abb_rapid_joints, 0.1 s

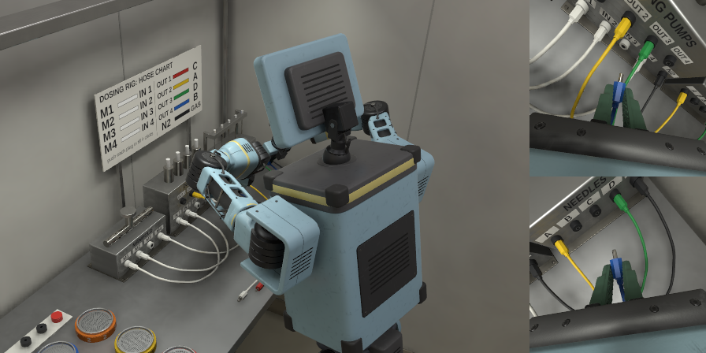R joints 111 50 -112 90 67 -55 58, 617 -341 129, 50 -7 -86, -12 -99 1, 15. L joints 109 -8 -109 73 -112 76 -50, 551 -80 136, 52 12 -85, 60 -76 26, 15. Torso joints 488. Base. Camera -715 1054 1218, 60 -62 -51, -70 -71 4
T_ROB_R: MoveAbsJ [110.7,49.6,-111.6,90.0,66.9,-54.7,58.1], vmax, fine, tool0;
T_ROB_R: g_MoveTo 15.2;
T_ROB_L: MoveAbsJ [109.5,-7.8,-109.3,72.9,-112.2,75.8,-50.4], vmax, fine, tool0;
T_ROB_L: g_MoveTo 15.2;
Set_torso [488.5];
Set_base [0.0,0.0,0.0];

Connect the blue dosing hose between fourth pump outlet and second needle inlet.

T_ROB_R: MoveAbsJ [108.9,46.7,-110.1,83.9,72.4,-50.1,44.7], vmax, fine, tool0;
T_ROB_R: g_MoveTo 0.0;
T_ROB_L: MoveAbsJ [108.1,-9.3,-109.2,67.4,-114.0,69.6,-57.2], vmax, fine, tool0;
T_ROB_L: g_MoveTo 0.2;
